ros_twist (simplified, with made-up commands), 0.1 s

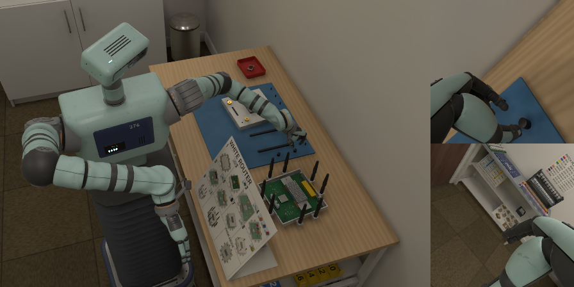R 477 41 349, 0 0 -100, 100 0 0, 81, tips 13 -10 103, 18 89 104, 3 90 105. L 68 719 54, 0 0 -100, 2 -100 0, 14, tips 13 -21 104, 13 -58 105, 5 -36 62. Base. Camera 1029 -122 1405, -61 28 -74, 40 92 2

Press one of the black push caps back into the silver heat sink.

right_twist: {linear: {x: 0.000, y: 0.000, z: 0.000}, angular: {x: 0.00, y: 0.00, z: 0.00}}
right_gripper: {position: 0.081}
right_thumb: {thumb_x: 0.000, thumb_y: 0.000, thumb_z: 0.000}
right_index: {index_x: 0.000, index_y: 0.000, index_z: 0.000}
right_middle: {middle_x: 0.000, middle_y: 0.000, middle_z: 0.000}
left_twist: {linear: {x: -0.003, y: -0.005, z: -0.038}, angular: {x: -0.01, y: 0.01, z: -0.04}}
left_gripper: {position: 0.014}
left_thumb: {thumb_x: 0.000, thumb_y: 0.000, thumb_z: 0.000}
left_index: {index_x: 0.000, index_y: 0.000, index_z: 0.000}
left_middle: {middle_x: 0.000, middle_y: 0.000, middle_z: 0.000}
cmd_vel: {linear: {x: 0.000, y: 0.000}, angular: {z: 0.00}}
